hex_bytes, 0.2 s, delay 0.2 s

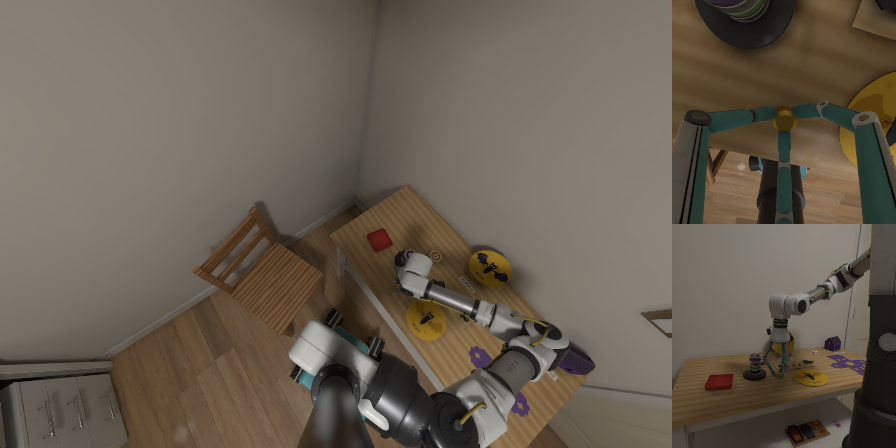R 275 1164 264, 0 100 0, 34 0 -94, 22, tips 0 -16 198, 15 9 199, -15 9 199. Base. Camera 1213, 0 90 44, 100 0 0

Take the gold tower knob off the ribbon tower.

7F67F883E800800800F51800800800800800800800800800800800800
